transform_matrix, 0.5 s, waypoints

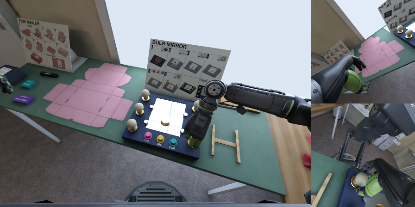R 319 -165 91, 0 0 -100, -86 51 0, 46, tips 15 16 124, 24 77 125, 6 77 125, -10 40 66, -22 39 59. L 361 484 310, 1 -1 -100, -98 19 -1, 45, tips 15 -16 125, 24 -77 125, 6 -77 125, -10 -40 66, -22 -39 59. Base. Head 0 52. Camera 97 1 612, 62 0 -78, 0 -100 0
right matrix: -0.514 -0.858 -0.004 0.319 -0.858 0.514 -0.001 -0.165 0.003 0.003 -1.000 0.091; gripper: 0.046; thumb: 0.015 0.016 0.124; index: 0.024 0.077 0.125; middle: 0.006 0.077 0.125; ring: -0.010 0.040 0.066; little: -0.022 0.039 0.059
left matrix: -0.189 -0.982 0.009 0.361 -0.982 0.189 -0.007 0.484 0.005 -0.010 -1.000 0.310; gripper: 0.045; thumb: 0.015 -0.016 0.125; index: 0.024 -0.077 0.125; middle: 0.006 -0.077 0.125; ring: -0.010 -0.040 0.066; little: -0.022 -0.039 0.059
base: 0.000 0.000 0.000
head: 0.000 0.902

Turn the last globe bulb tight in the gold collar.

right matrix: -0.518 -0.856 -0.003 0.346 -0.856 0.518 -0.001 -0.151 0.002 0.003 -1.000 0.090; index: 0.023 0.078 0.126; ring: -0.010 0.040 0.067; little: -0.021 0.040 0.059
left matrix: -0.189 -0.982 0.010 0.360 -0.982 0.189 -0.011 0.484 0.009 -0.012 -1.000 0.310; thumb: 0.015 -0.017 0.124; middle: 0.006 -0.076 0.125; ring: -0.010 -0.041 0.064; little: -0.021 -0.039 0.059
